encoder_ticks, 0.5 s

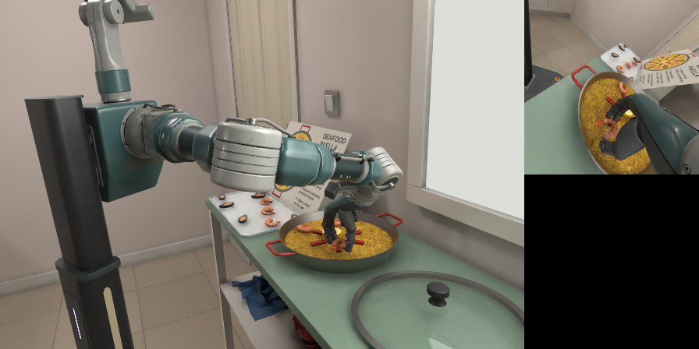R joints 87 112 -103 100 127 -70 -90, 278 -476 71, 0 0 -100, 43 90 0, 42, tips 15 18 125, 24 74 126, 6 76 125, -10 41 60, -21 41 54. Torso joints 704. Base. Camera -451 -848 475, 75 61 -27, 61 -79 -7
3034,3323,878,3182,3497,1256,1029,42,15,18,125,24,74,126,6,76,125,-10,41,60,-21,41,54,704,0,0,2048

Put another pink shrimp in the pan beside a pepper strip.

3027,3321,829,3179,3506,1304,999,27,15,25,124,24,71,125,6,72,125,-10,41,60,-21,41,54,704,0,0,2048
